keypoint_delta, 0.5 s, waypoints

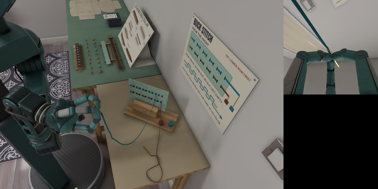R -95 413 317, 93 -37 -6, -30 -82 48, 0, tips 0 -5 137, 10 6 137, -6 3 137. Base. Camera 889, 3 74 67, 100 -4 0

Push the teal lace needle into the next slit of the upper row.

R500584570505545577500544590t500514488i483490485m519489483 B500500500
